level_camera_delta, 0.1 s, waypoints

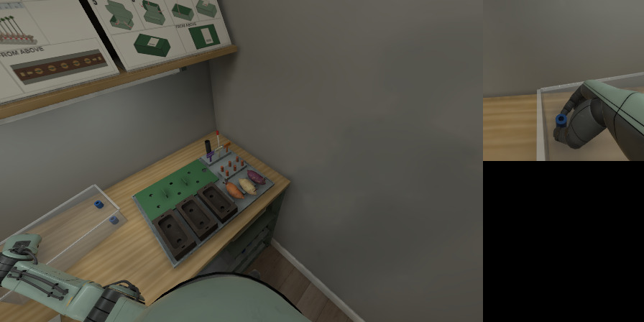R -806 721 211, -55 82 -18, -36 -4 93, 14, tips 19 33 148, 21 80 150, 9 53 78, -13 51 69. Base. Camera 748, 0 71 70, 100 0 0

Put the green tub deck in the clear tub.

R500500500499501499501t500499500i500500500m499500505r500500504 B500500500
